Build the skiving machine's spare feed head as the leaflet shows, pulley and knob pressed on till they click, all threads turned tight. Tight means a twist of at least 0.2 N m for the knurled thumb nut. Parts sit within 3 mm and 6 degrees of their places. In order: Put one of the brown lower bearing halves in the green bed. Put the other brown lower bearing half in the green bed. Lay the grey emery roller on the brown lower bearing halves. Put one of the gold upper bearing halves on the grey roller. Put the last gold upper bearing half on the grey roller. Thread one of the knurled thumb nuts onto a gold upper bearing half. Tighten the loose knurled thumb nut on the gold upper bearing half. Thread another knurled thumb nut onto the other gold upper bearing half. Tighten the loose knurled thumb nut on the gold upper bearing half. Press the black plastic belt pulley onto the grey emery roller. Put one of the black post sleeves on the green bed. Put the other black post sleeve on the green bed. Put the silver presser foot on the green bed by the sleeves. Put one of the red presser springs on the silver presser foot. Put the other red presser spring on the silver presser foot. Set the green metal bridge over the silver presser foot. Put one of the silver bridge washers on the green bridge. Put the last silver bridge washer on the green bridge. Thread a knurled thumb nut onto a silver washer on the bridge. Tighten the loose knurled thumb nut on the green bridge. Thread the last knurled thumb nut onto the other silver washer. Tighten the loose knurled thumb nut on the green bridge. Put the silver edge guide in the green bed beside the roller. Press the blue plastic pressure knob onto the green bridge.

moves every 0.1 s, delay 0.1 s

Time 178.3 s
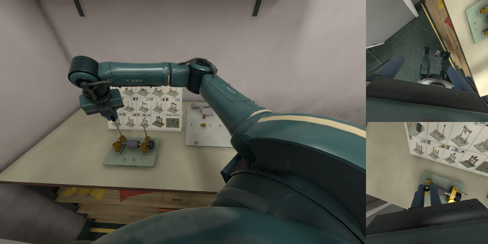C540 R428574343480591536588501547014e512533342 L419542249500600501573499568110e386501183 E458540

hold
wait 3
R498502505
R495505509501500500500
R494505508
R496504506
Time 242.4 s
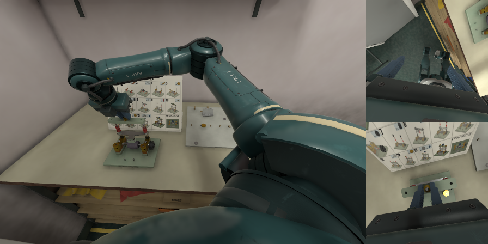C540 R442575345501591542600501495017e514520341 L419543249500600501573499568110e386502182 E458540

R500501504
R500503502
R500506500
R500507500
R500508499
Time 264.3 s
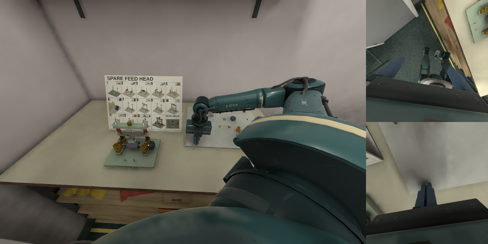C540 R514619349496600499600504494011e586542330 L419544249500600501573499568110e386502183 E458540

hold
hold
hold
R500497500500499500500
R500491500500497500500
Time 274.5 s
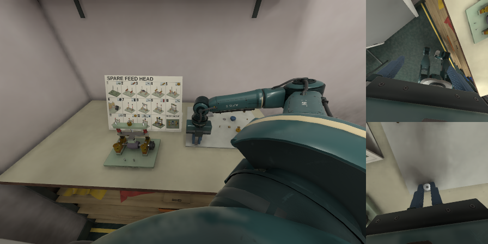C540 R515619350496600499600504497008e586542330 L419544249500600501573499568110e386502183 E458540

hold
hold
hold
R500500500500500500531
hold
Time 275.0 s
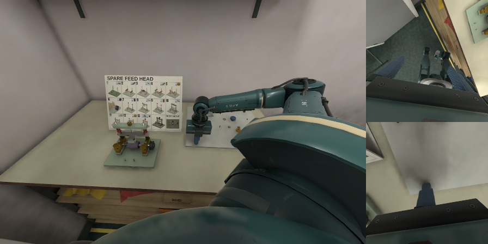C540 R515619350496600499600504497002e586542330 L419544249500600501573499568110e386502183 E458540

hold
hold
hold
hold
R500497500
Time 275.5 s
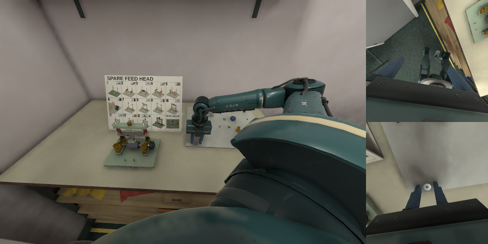C540 R515619350496600499600504497031e586542330 L419544249500600501573499568110e386502183 E458540

R500491500500499500500
R500486500500497500500
R500485501500496499500
R499488501
R499492501500499500500
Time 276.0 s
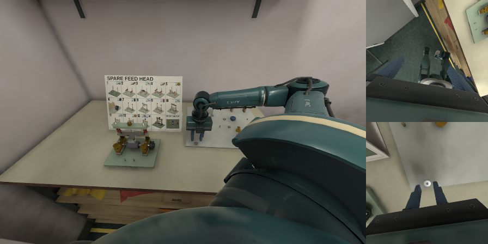C540 R514612350497600499600503501031e587542330 L419544249500600501573499568110e386502183 E458540

R499496501500499500500
R500498500
hold
hold
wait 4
R500505500500502500500
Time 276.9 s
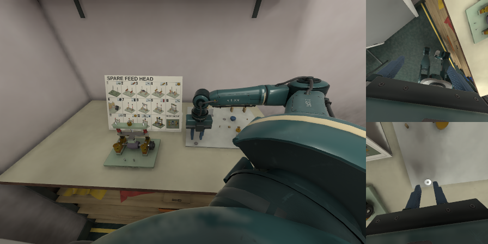C540 R514611350497600499600503502031e587541329 L419544249500600501573499568110e386502183 E458540

R501511499500505501500
R501514499500505501500
R501515499500504500500
R500511500
R500507500
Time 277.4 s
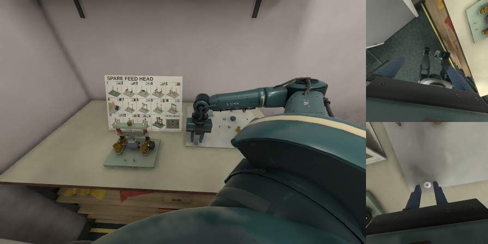C540 R515618349496600499600503495031e586542330 L419544249500600501573499568110e386502183 E458540

hold
R500501500
R500500500500500500469
hold
hold
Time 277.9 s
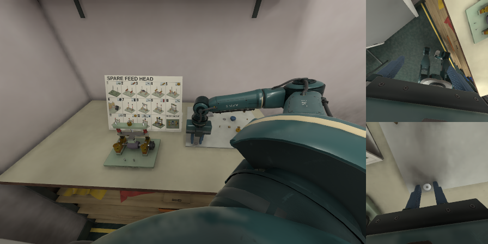C540 R515619350497600499600503495024e586542330 L419544249500600501573499568110e386502183 E458540

hold
hold
hold
hold
hold
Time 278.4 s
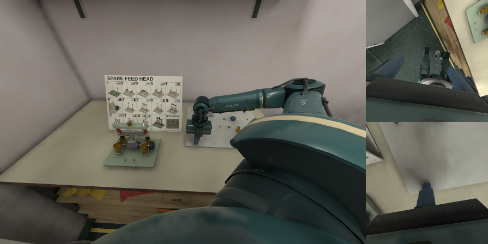C540 R515619349497600499600503495000e586542330 L419544249500600501573499568110e386502183 E458540

R500500500500500500531
hold
hold
hold
hold
hold
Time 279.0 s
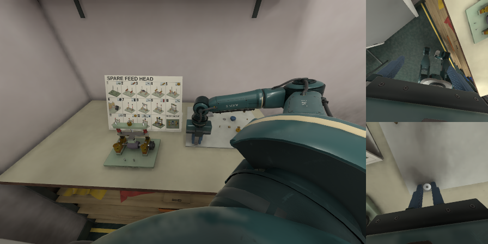C540 R515619349497600499600503495030e586542330 L419544249500600501573499568110e386502183 E458540

R500497500
R500491500500498500500
R499487500500496500500
R499486501500495500500
R499488502500496500500
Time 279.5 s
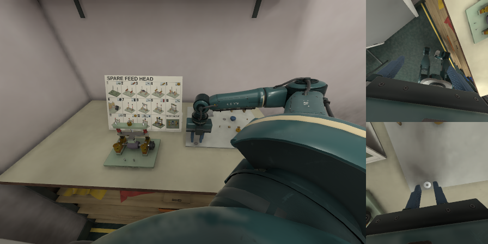C540 R514615350496600499600504499031e587542329 L419544249500600501573499568110e386502183 E458540

R500491501
R500495500500499500500
hold
hold
hold
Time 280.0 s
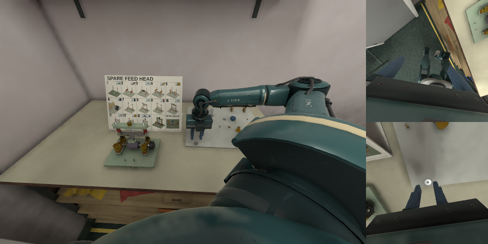C540 R514611350497600499600504502031e587541329 L419544249500600501573499568110e386502183 E458540

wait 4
R500506499500503499500
R500512498500505498500
R500516497499505498500
R500517497499504499500e495500505
R500514499e497498504
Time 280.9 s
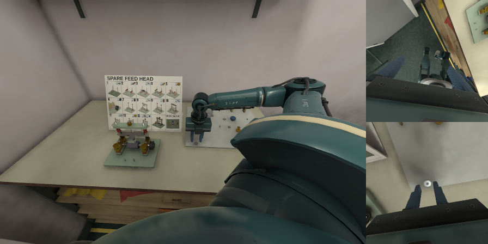C540 R514617349499600498600501496031e585542331 L419544249500600501573499568110e386502183 E458540

R500508500
R500504500
hold
hold
R500501500500500500469
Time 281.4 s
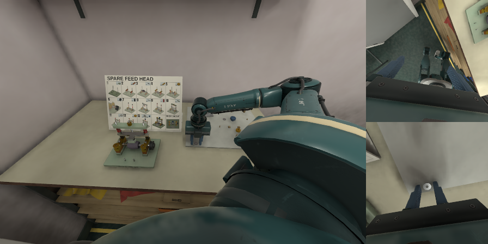C540 R514620349499600498600501495031e584542332 L419544249500600501573499568110e386502183 E458540

hold
hold
hold
hold
hold
R499492499
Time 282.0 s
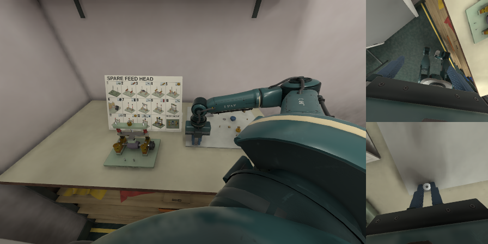C540 R515620349499600498600501495018e584542331 L419544249500600501573499568110e386502183 E458540

R497482498
R488472495
R478467491
R463469484
R451475479
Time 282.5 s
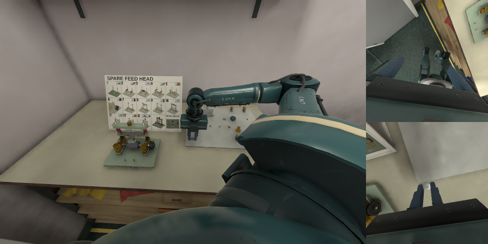C540 R504605344499600498600501495018e579540335 L419544249500600501573500568110e386502183 E458540

R446479476500500500500
R444478476e445491522
R443478479e442488518
R442478483e441488513
R442479492e441489507
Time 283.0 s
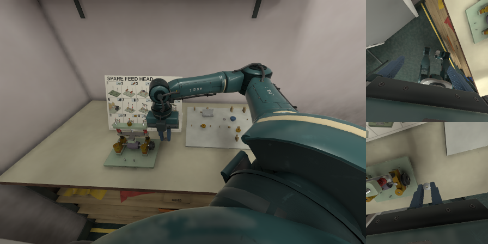C540 R474593332500600498600500495018e548535346 L419544249500600501573500568110e386502183 E458540

R442478501501499501500
R443477509
R443478515
R445480519501500500500
R449481519
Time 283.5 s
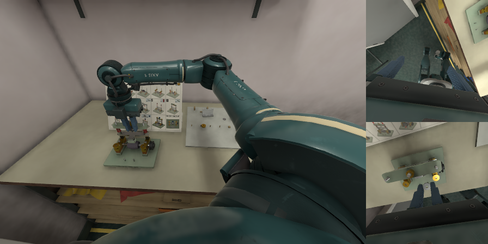C540 R442581337500600499600500496018e517530344 L419544249500600501573500568110e386502183 E458540

R457484516
R465490513
R479500509
R493508505
R499508503
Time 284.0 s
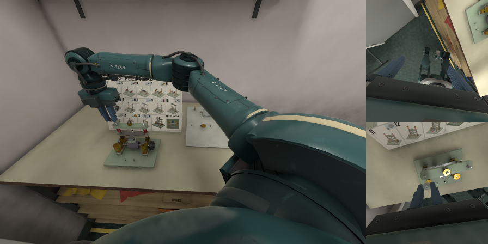C540 R426578342500600500600500496018e502529337 L419544249500600501573500568110e386502183 E458540

hold
hold
hold
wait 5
R500502504
R500505507
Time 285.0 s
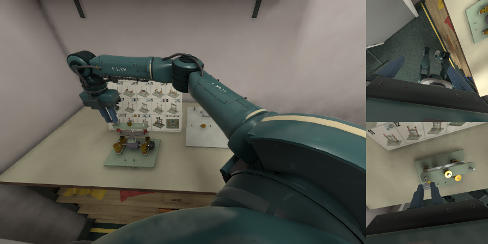C540 R426579343500600500600500496018e502529337 L419544249500600501573499568110e386502183 E458540

R500505507
R500504506
R500504503
R500506500
R500506500
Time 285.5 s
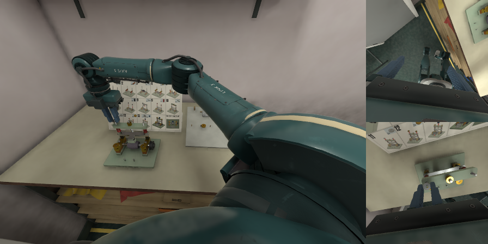C540 R426581346500600500600500496018e501531337 L419544249500600501573499568110e386502183 E458540

R499505500
R499505501
R500505501
R501504501
R500503501
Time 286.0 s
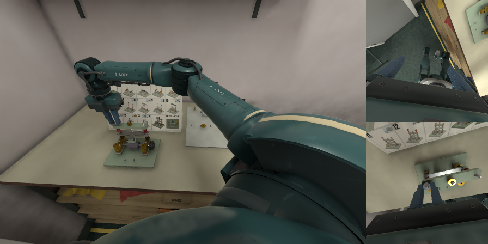C540 R426584346500600500600500496018e501532338 L419544249500600501573499568110e386502183 E458540

R500502501
R500502501
R500503500
R500504500
hold
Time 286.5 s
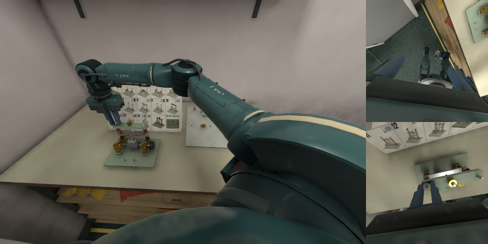C540 R426586346500600500600500496018e501533338 L419544249500600501573499568110e386502183 E458540

hold
hold
R500502498500500499500
R500502497
hold
hold
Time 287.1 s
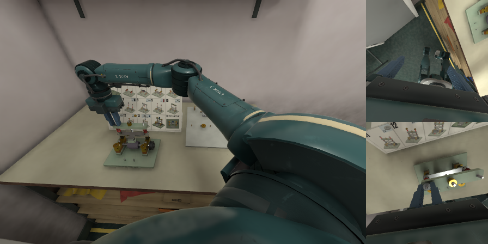C540 R426586346500600500600500496018e501532338 L419544249500600501573499568110e386502183 E458540

R500502499
R500502500
hold
hold
R500502500500500500510
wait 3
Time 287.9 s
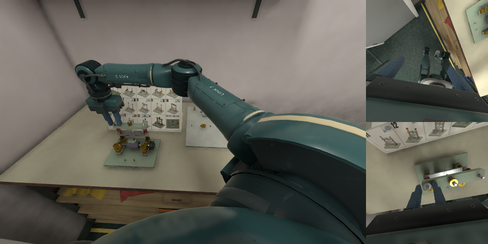C540 R426586346500600500600500496028e501533337 L419544249500600501573499568110e386502183 E458540

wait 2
R501492500
R503483501
R511473504
R521472508500500500503
R537486514
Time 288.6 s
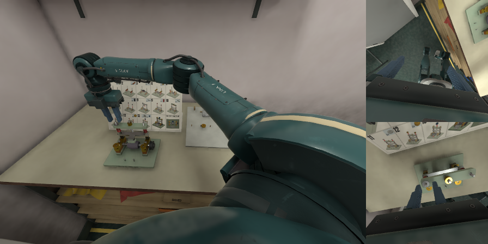C540 R430577347500600500600500496028e506528339 L419544249500600501573499568110e386502183 E458540

R550503519
R556513522
R556516521499500500500
R556518521e552507507
R555517521
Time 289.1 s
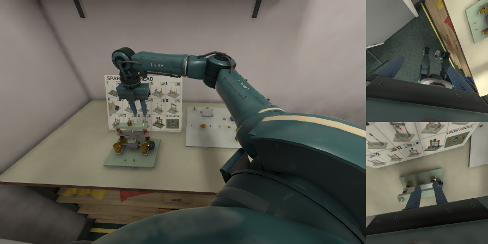C540 R458581358499600500600501496031e535531346 L419544249500600501573499568110e386502182 E458540

R555516521
R555517520
R555518520
R556518521499501499500
R556517521
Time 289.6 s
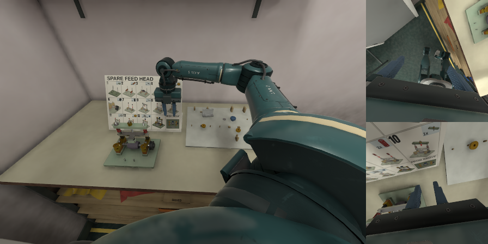C540 R488590370499600499600501495031e561536343 L419544249500600501573499568110e386502183 E458540

R556517521
R555516521500500500500
R555516521
R556516521
R555517521
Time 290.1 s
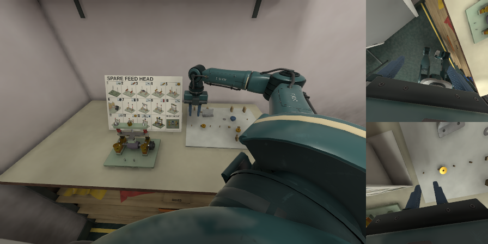C540 R519599382499600499600501495031e580540335 L419544249500600501573499568110e386502183 E458540

R555517520499500500500
R555516520
R554516520
R550515518
R541512515
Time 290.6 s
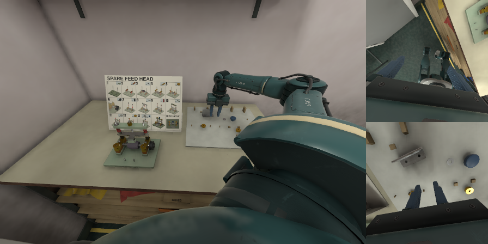C540 R549609393499600498600501495031e587541330 L419544249500600501573499568110e386502183 E458540

R530509512
R522506509
R516505506
R509503503
hold
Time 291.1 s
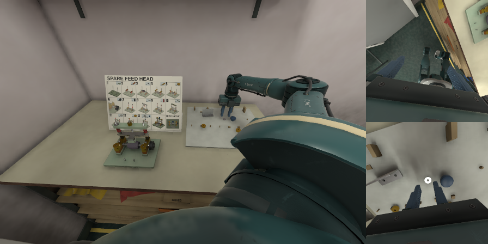C540 R563613399499600498600501495031e587542330 L419544249500600501573499568110e386502183 E458540

hold
hold
hold
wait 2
R499505500e500506500 Le501504500
R498510501
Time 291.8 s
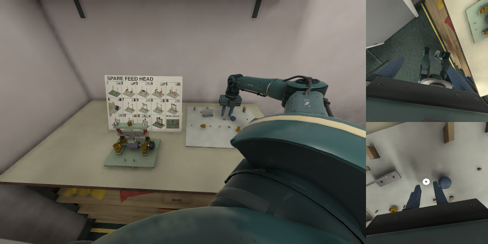C540 R563613399499600498600501495031e587542330 L419543249500600501573499568110e386502183 E458540

R498513501500500501500
R499514501
R500511500
R500507500
hold
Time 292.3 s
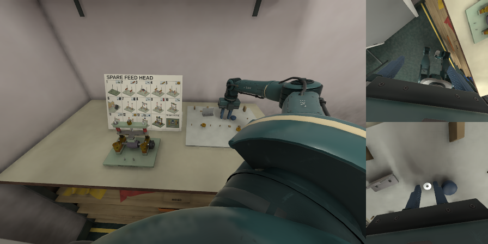C540 R562619399498600498600502495031e585543331 L419542249500600501573499568110e386501183 E458540

R500501500
R500501500500500500469
hold
hold
hold
hold
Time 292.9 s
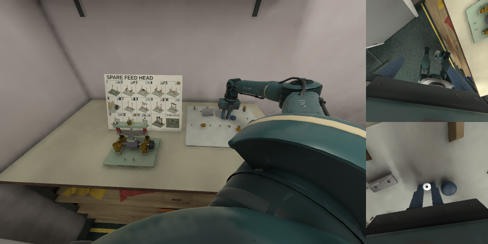C540 R563619399498600498600502495018e585543331 L419542249500600501573499568110e386501183 E458540

hold
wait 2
R498493499
R495484497
R484479492
R471479485
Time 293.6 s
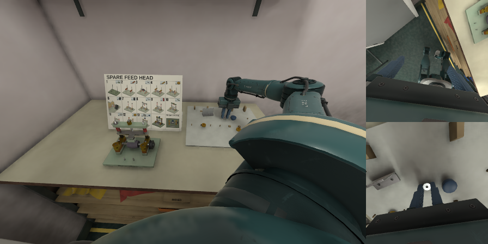C540 R561614398498600498600502495018e587542329 L419542249500600501573499568110e386501183 E458540

R459480479
R452481475500500500500
R449482473
R447481473
R447481473
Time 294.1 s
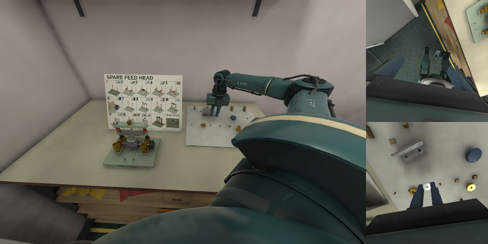C540 R536603385498600499600501495018e587541330 L419542249500600501573500568110e386501183 E458540

R447482473
R447482473e480497515
R447481473500500500500e476495517
R447481472e471496518
R448482472e467496516
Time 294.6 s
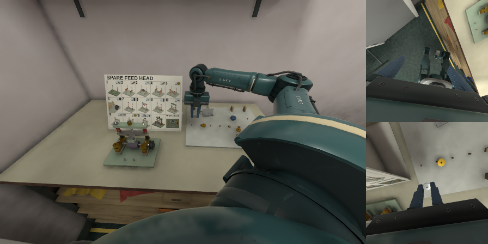C540 R507593370499600499600501495018e574540338 L419543249500600501573500568110e386502183 E458540

R448482473e463494516
R448481473500499500500e460492515
R448481473
R448481473
R450483473
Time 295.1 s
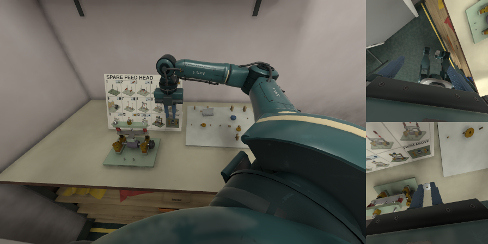C540 R479582354500600499600500496018e551535346 L419542249500600501573499568110e386501183 E458540

R452483475
R459487479
R469494484
R482502490
R493507496
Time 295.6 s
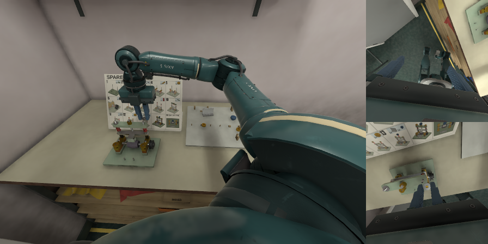C540 R457576342500600499600500496018e531533346 L419542249500600501573500568110e386501183 E458540

R499506500
hold
R500501500
hold
hold
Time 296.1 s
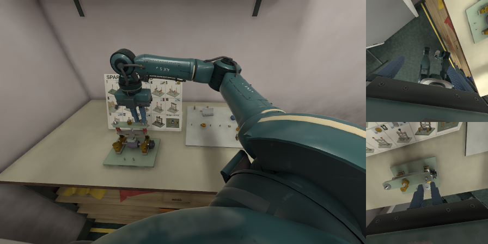C540 R456578342499600499600501496018e531533346 L419542249500600501573499568110e386501183 E458540

hold
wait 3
R501502504
R501504508
R500504507
R500503505
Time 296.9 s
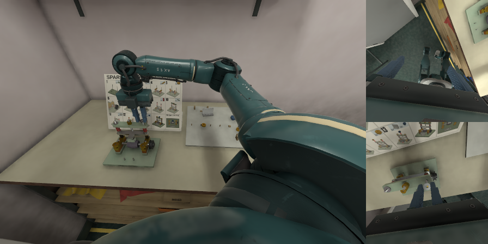C540 R456579344499600499600501496018e531534346 L419542249500600501573499568110e386501183 E458540

R500503503
R500505501
R500506500
R500506500
R500505500
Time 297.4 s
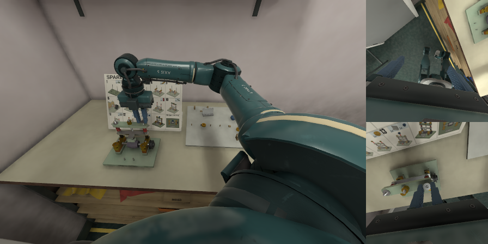C540 R456582345499600499600501496018e532535347 L419542249500600501573499568110e386501183 E458540

R500505501
R500504501
R500503501
R500502501
R500502501
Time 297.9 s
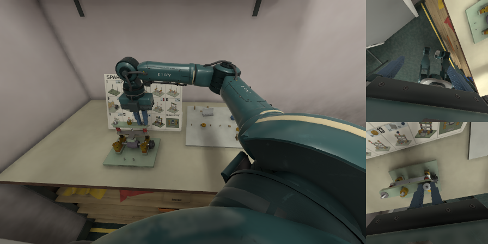C540 R456583345499600499600501496018e532536347 L419542249500600501573499568110e386501183 E458540

R500503500
R500503500
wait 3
R500502499
R500502497
hold
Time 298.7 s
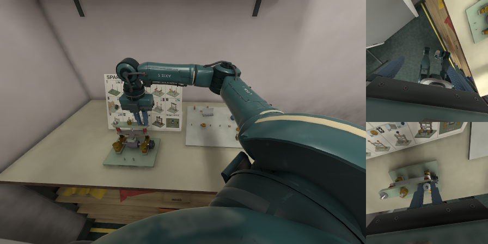C540 R456584345499600499600501496018e532536347 L419542249500600501573499568110e386501183 E458540

R500502498500500500500
R500502500
hold
hold
R500502500500500500510
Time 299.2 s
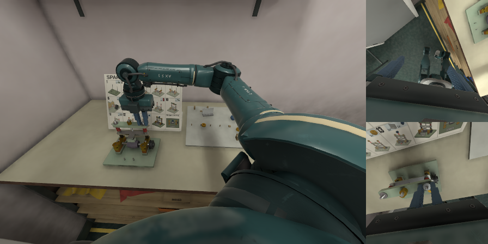C540 R456584345499600499600501495018e532536347 L419542249500600501573499568110e386501183 E458540

hold
hold
hold
hold
hold
R501493500
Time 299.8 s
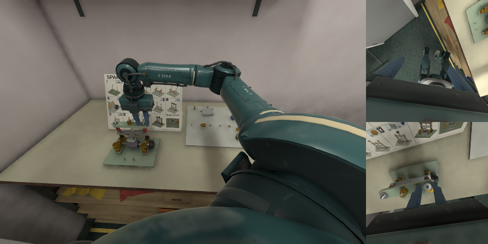C540 R456584345499600500600501495028e532536347 L419542249500600501573499568110e386501183 E458540

R505484501e504491500
R516482504e515488500
R530488506500501500508e530494500
R544500509
R553511512500502500500
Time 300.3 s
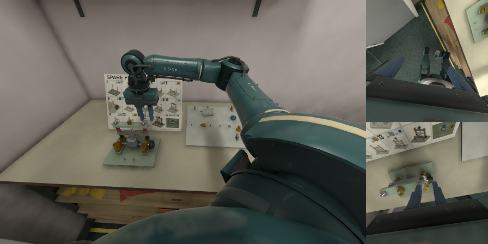C540 R466578347499600500600501495036e544534347 L419542249500600501573499568110e386501183 E458540

R557517513499502500500
R557518513499502500500
R557518512500502499500
R557518512500503499500
R558518513500503500500
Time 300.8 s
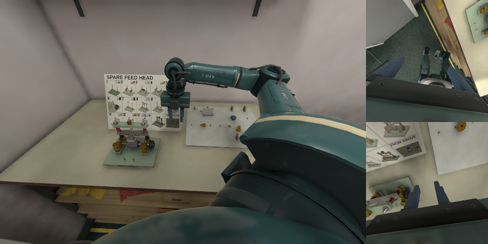C540 R497587354499600500600501491036e574539338 L419542249500600501573499568110e386501183 E458540

R558518513500503500500
R556517512
R557517512499502499500
R558518512499503500500
R557518512500503500500
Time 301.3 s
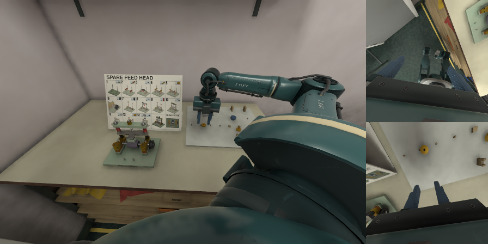C540 R529597361498600499599501485036e596539321 L419542249500600501573499568110e386501183 E458540

R557517512500503500500e522500473
R557517513e519501476
R555517512500502500500e514500479
R551516511
R542513509500501499500
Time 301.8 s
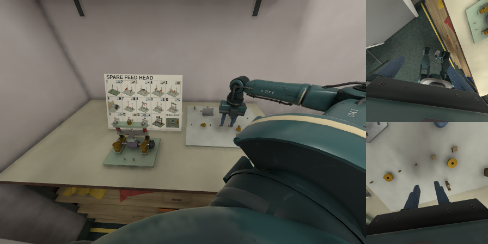C540 R560607368497600498598502481036e605539308 L419542249500600501573499568110e386501183 E458540

R533509507
R523507505
R516505503
R508502502
hold
